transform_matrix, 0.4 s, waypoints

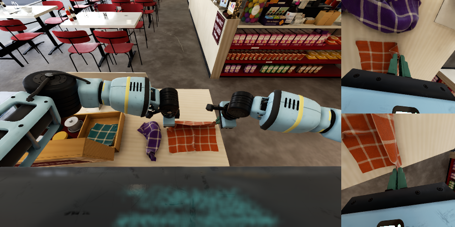R 464 -242 108, 32 0 -95, 95 -1 32, 2. L 464 6 107, 24 0 -97, 97 0 24, 7. Base. Head 0 52. Camera 106 0 623, 62 0 -78, 0 -100 0
right matrix: 0.013 0.948 0.319 0.464 1.000 -0.014 0.002 -0.242 0.006 0.318 -0.948 0.108; gripper: 0.002
left matrix: 0.002 0.970 0.242 0.464 1.000 -0.002 0.000 0.006 0.001 0.242 -0.970 0.107; gripper: 0.007
base: 0.000 0.000 0.000
head: -0.002 0.899

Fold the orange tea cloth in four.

right matrix: 0.013 0.911 0.412 0.434 1.000 -0.014 0.002 -0.243 0.007 0.412 -0.911 0.086; gripper: 0.001
left matrix: 0.002 0.949 0.316 0.433 1.000 -0.002 0.000 0.006 0.000 0.316 -0.949 0.085; gripper: 0.004
head: -0.004 0.899
